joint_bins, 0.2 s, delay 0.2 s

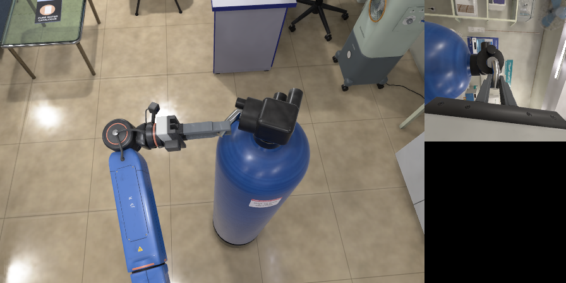R joints -29 11 69 -100 101 -4, 900 -20 1312, 28 -95 14, -17 9 98, 22. Camera 517 -75 2026, 43 10 -90, 25 -97 1

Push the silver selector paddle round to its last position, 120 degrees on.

128 130 118 133 127 93 0
